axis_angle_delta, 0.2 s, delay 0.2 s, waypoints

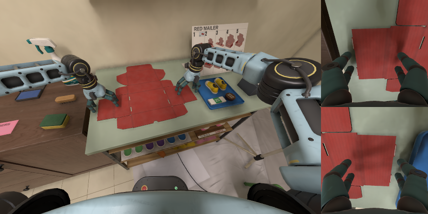R 598 -144 27, -3 8 -100, 26 -96 -9, 100, tips 19 -58 131, 19 58 131, -19 58 131, -19 -58 131. L 479 301 27, 2 -9 -100, 26 -96 9, 100, tips 19 58 131, 19 -58 131, -19 -58 131, -19 58 131. Base. Head -1 52. Camera 124 36 465, 62 -4 -79, -2 -100 3

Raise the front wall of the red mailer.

right position: 0.0 0.0 -1.3; rotation: 0.61 -0.78 -0.09 0.6; gripper: 9.9; thumb: 0.0 0.0 0.0; index: 0.0 0.1 0.0; middle: 0.0 0.1 0.0; ring: 0.0 -0.1 0.0
left position: 0.0 0.1 -1.3; rotation: 0.48 -0.31 0.82 0.5; gripper: 10.0; thumb: 0.0 0.0 0.0; index: 0.0 0.0 0.0; middle: 0.0 0.0 0.0; ring: 0.0 0.0 0.0
base: 0.1 0.0 0.0
